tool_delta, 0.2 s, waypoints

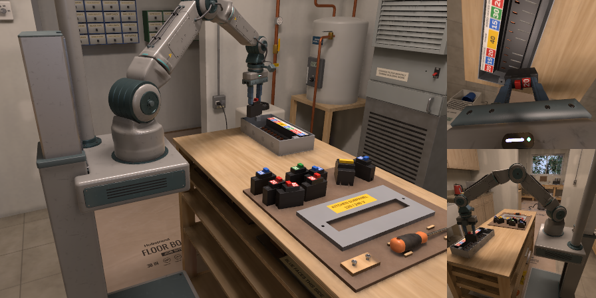R 131 363 1434, 0 100 0, -70 0 -71, 41. Base. Camera 521, 0 38 93, 100 0 0

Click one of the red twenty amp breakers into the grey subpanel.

R493459501501499536490 B500500500
